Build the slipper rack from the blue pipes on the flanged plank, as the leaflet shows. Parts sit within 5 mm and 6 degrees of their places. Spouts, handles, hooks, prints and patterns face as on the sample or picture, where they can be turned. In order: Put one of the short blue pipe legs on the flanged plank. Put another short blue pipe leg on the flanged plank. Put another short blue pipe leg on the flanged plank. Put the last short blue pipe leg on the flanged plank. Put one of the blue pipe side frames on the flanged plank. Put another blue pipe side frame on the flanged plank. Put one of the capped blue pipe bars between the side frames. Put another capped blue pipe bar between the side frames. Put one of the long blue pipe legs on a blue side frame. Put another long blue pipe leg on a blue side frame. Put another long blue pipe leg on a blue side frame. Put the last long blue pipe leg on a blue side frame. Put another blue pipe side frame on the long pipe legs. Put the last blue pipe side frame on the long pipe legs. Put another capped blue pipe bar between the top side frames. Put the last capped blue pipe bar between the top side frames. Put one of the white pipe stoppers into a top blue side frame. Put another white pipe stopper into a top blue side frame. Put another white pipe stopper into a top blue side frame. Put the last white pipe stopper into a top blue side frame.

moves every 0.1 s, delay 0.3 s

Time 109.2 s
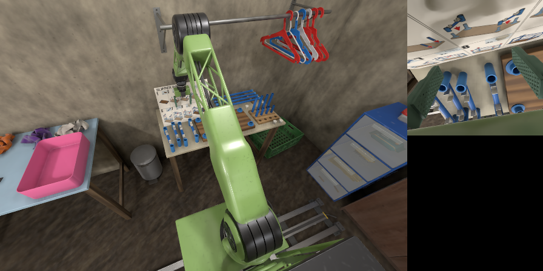C549 R466693493500600500594500533104e494550413

hold
B500501496
B500505486
B500510472
B500514458
B499518446
B498521437
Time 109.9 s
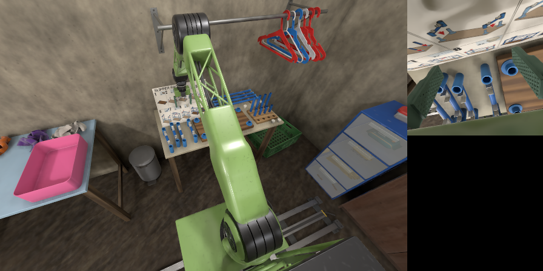C549 R466693493500600500594500533104e493550413

B497524431
B495525427
B494525426
B493524428
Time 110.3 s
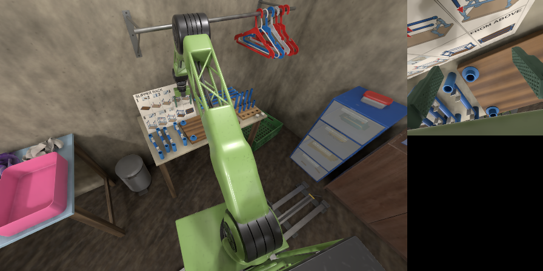C549 R466693493500600500594500533104e491550413

B492522433
B492519440
B493515450
B494511462
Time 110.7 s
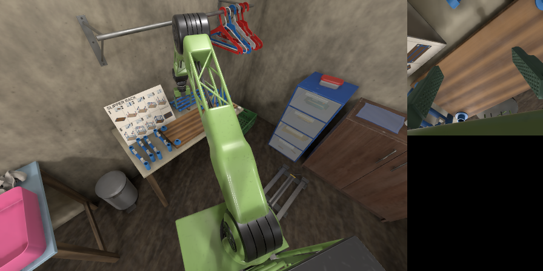C549 R466693493500600500594500533104e491550413

B496507475
B498503489
hold
hold
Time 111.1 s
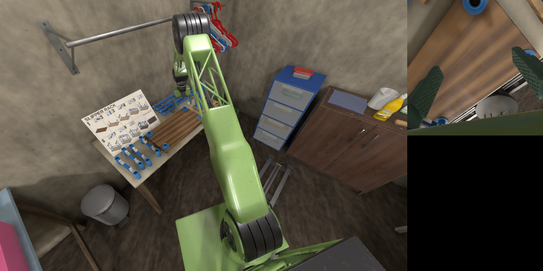C549 R466693493500600500594500533104e493550413

hold
hold
hold
R505501503500498500460
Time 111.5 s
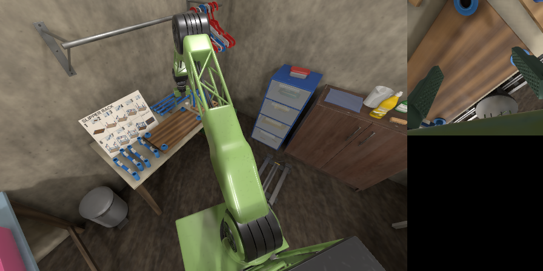C549 R466693493500600500594500533104e494550413

R511502508500495500460
R520503515500491500460
R527504522500487500460
R532504527500484500460
R532503530500483500472
